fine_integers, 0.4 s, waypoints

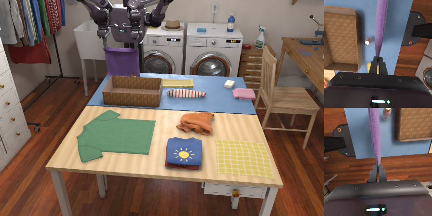R 489 -79 264, 0 0 -100, 100 0 0, 4. L 488 138 261, 0 0 -100, -100 0 0, 4. Base. Camera 2287 490 870, -85 -8 -51, -10 100 0
48856,-7945,26376,-22157,-22215,39,434,48788,13830,26124,-22245,22151,-3,419,0,0,0

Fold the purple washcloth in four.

50563,-5486,25128,-22136,-22238,8,458,50434,16285,25127,-22260,22111,4,482,3,0,-2
